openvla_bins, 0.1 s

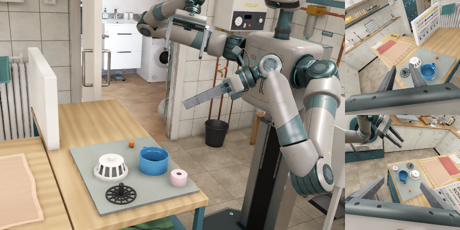R 42 -247 1327, -20 92 -33, -97 -23 -6, 128. L 50 -35 1048, -90 40 17, 12 -13 98, 46. Camera 703, 9 -91 -39

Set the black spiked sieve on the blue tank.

128 128 128 128 128 128 255 115 141 131 134 124 116 92
